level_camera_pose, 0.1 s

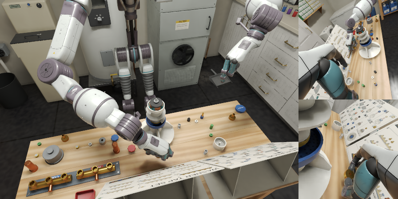R 31 787 391, 2 100 0, 96 -2 -27, 12, tips 24 35 133, 26 79 135, 9 56 79. L 359 504 651, 0 100 0, 71 0 71, 56, tips 21 -6 153, 21 -110 155, 9 -54 92. Camera 835, -1 72 70, 100 2 0
R508697348502600500596498473012t500500500i500500500m500500500 L590626413500600500571500571056t500500500i500500500m500500500

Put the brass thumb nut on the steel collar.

R508685349502600500597498477000t500505498i501493497
